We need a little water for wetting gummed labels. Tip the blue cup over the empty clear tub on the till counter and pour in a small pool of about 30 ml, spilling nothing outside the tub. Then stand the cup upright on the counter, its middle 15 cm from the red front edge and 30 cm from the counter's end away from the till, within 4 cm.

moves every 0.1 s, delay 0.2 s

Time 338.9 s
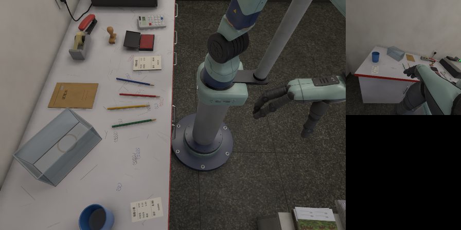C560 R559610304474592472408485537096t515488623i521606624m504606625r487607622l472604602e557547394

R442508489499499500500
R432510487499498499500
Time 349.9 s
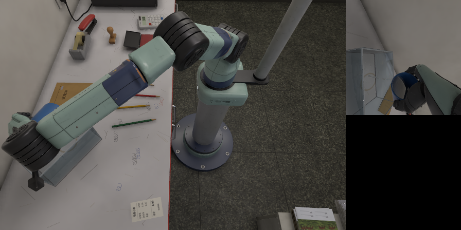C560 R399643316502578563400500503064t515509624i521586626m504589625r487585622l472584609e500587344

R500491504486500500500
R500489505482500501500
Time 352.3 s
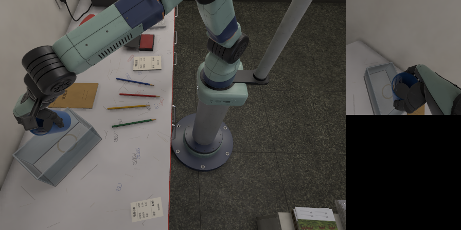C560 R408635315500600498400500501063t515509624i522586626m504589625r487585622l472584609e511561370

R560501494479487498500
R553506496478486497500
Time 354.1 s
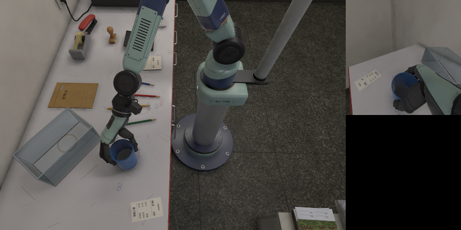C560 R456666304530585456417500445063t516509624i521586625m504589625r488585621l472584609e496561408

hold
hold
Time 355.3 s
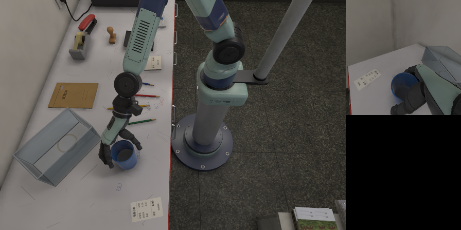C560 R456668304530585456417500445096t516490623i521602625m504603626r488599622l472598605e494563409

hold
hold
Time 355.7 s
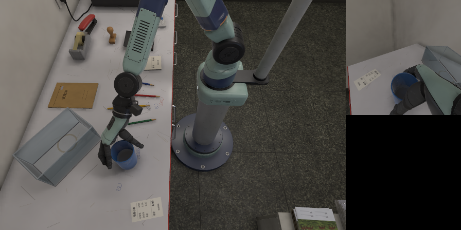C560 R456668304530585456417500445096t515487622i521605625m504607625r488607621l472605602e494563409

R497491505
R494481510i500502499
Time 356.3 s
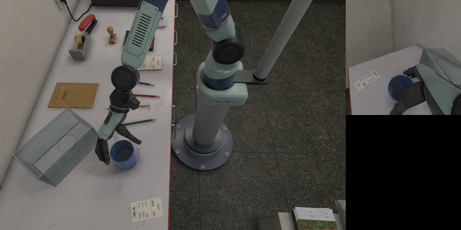C560 R454662307530585456417500445096t515488623i521603625m504607625r488607622l472605602e499560410

R486446521
R489454517
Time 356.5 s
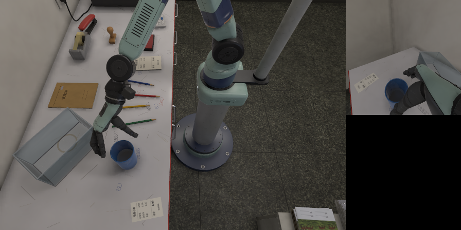C560 R452654310529585456417500445096t515488623i521602625m504607625r488607622l472605602e505556410

R492464513
R495476509
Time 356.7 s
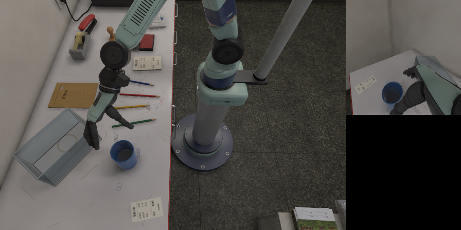C560 R450646313529585456417500445096t515488623i521604625m504607625r488607622l472605602e512553411

hold
hold
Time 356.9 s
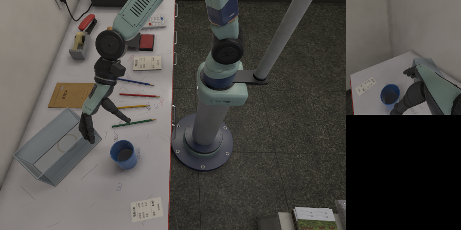C560 R449640315529585456417500445096t515488623i521604625m504607625r488607622l472605602e517552411

hold
hold
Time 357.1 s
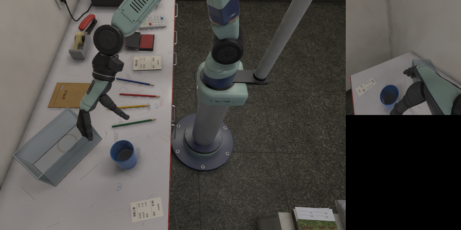C560 R448638316530585456417500445096t515488623i521604625m504607625r488607622l472605602e519551411

hold
hold
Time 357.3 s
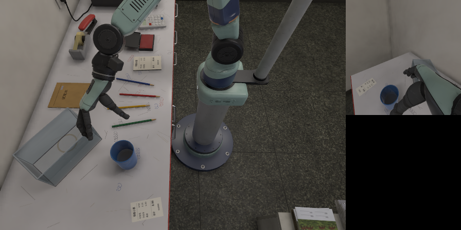C560 R448638316530585456417500445096t515488623i521604625m504607625r488607622l472605602e519551411

hold
hold
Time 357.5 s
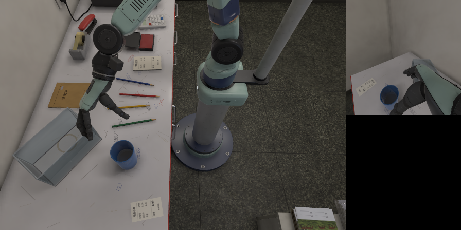C560 R448638316530585456417500445096t515488623i521604625m504607625r488607622l472605602e519551411

hold
hold
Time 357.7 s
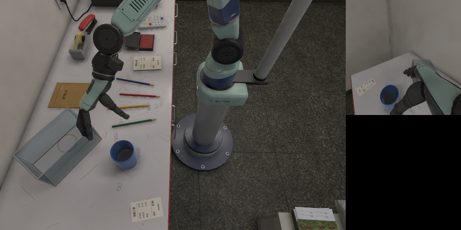C560 R448638316530585456417500445096t515488623i521604625m504607625r488607622l472605602e519551411

hold
hold
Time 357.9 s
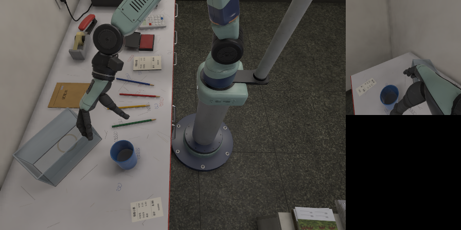C560 R448638316530585456417500445096t515488623i521604625m504607625r488607622l472605602e519551411

hold
hold
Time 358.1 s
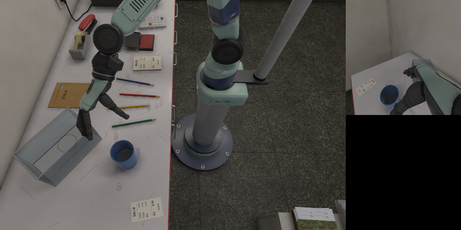C560 R448638316530585456417500445096t515488623i521604625m504607625r488607622l472605602e519551411

hold
hold
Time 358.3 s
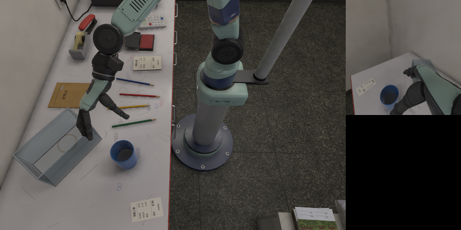C560 R448638316530585456417500445096t515488623i521604625m504607625r488607622l472605602e519551411

hold
hold
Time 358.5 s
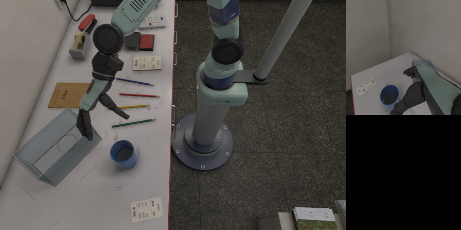C560 R448638316530585456417500445096t515488623i521604625m504607625r488607622l472605602e519551411

hold
hold
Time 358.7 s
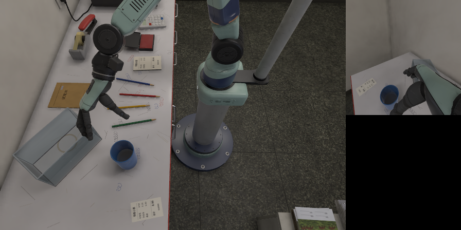C560 R448638316530585456417500445096t515488623i521604625m504607625r488607622l472605602e519551411

hold
hold
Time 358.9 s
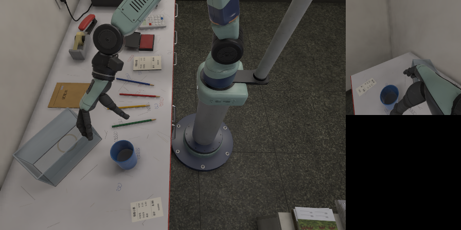C560 R448638316530585456417500445096t515488623i521604625m504607625r488607622l472605602e519551411

hold
hold
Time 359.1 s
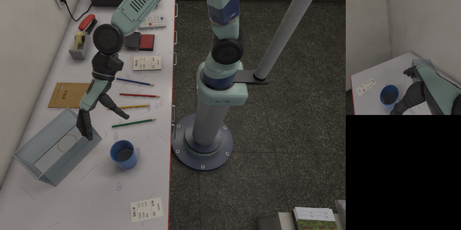C560 R448638316530585456417500445096t515488623i521604625m504607625r488607622l472605602e519551411

hold
hold
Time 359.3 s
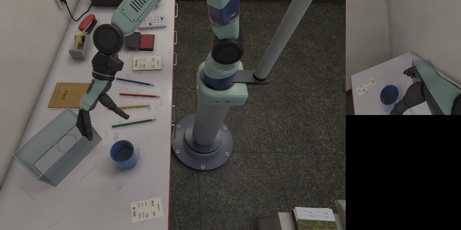C560 R448638316530585456417500445096t515488623i521604625m504607625r488607622l472605602e519551411

hold
hold
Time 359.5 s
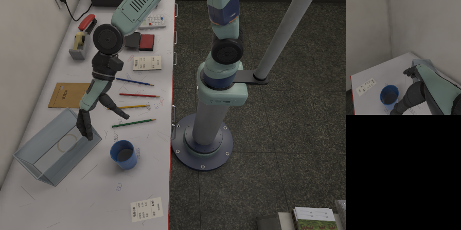C560 R448638316530585456417500445096t515488623i521604625m504607625r488607622l472605602e519551411

hold
hold
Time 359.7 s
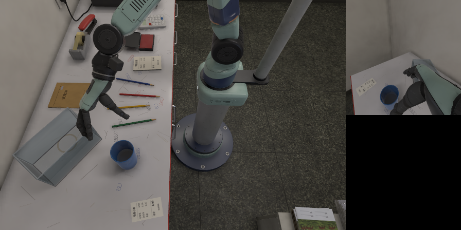C560 R448638316530585456417500445096t515488623i521604625m504607625r488607622l472605602e519551411

hold
hold
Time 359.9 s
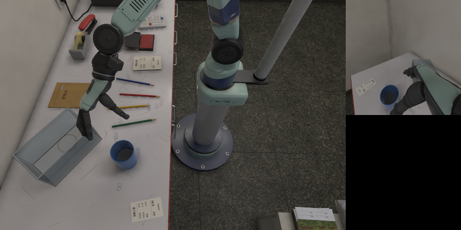C560 R448638316530585456417500445096t515488623i521604625m504607625r488607622l472605602e519551411

hold
hold
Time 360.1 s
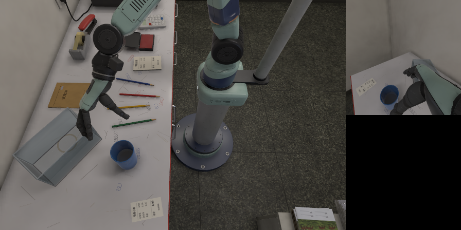C560 R448638316530585456417500445096t515488623i521604625m504607625r488607622l472605602e519551411

hold
hold
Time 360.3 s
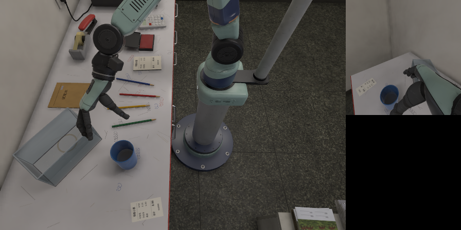C560 R448638316530585456417500445096t515488623i521604625m504607625r488607622l472605602e519551411

hold
hold
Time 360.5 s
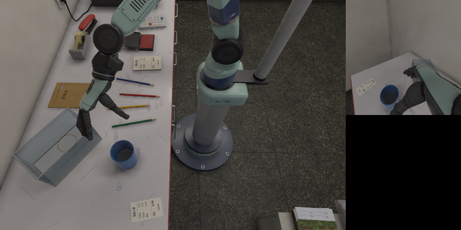C560 R448638316530585456417500445096t515488623i521604625m504607625r488607622l472605602e519551411

hold
hold
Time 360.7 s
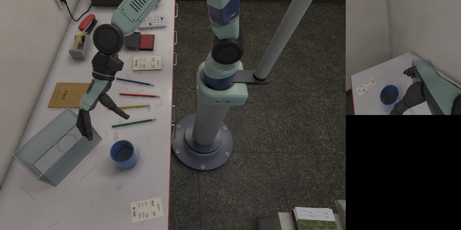C560 R448638316530585456417500445096t515488623i521604625m504607625r488607622l472605602e519551411

hold
hold
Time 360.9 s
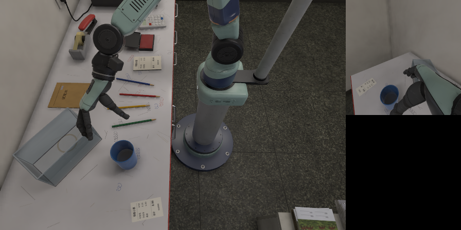C560 R448638316530585456417500445096t515488623i521604625m504607625r488607622l472605602e519551411

hold
hold
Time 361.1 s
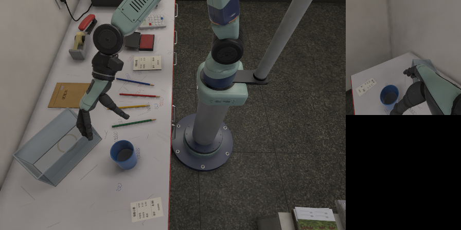C560 R448638316530585456417500445096t515488623i521604625m504607625r488607622l472605602e519551411

done
